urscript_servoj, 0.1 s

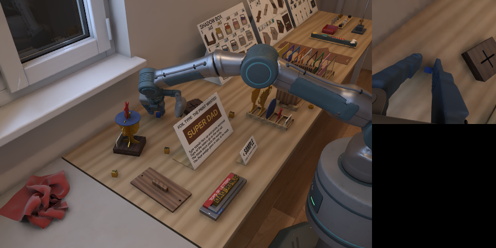R joints 6 63 49 -35 67 -84, 776 -211 25, 2 -53 -85, -100 -3 0, 28. Torso joints 34. Base. Camera 472 855 785, 15 -79 -60, -98 -18 -1
servoj([0.1074, 1.1076, 0.8546, -0.6064, 1.1643, -1.4692])
rq_move(177)
set_torso([0.034])
set_base([0.000, 0.000, 0.0000])

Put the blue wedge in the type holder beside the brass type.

servoj([0.1064, 1.1179, 0.8377, -0.6043, 1.1700, -1.4732])
